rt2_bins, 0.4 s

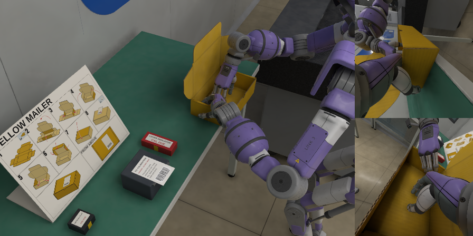R 484 -7 821, -2 -14 -99, 16 98 -14, 32, tips 15 24 124, 21 71 125, 4 71 125, -13 71 122. L 516 139 839, 76 -5 -65, 4 100 -3, 30, tips 15 -24 125, 21 -69 125, 4 -70 125, -12 -70 121. Base. Camera 89 1122 1821, 35 -63 -69, -88 -48 -1

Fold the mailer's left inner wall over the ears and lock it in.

0 131 124 145 143 126 109 149 128 128 128 128 127 128 128 128 128 128 128 128 125 126 164 133 168 130 173 128 128 128 128 128 128 128 128 128 128 128 128 128 128 128
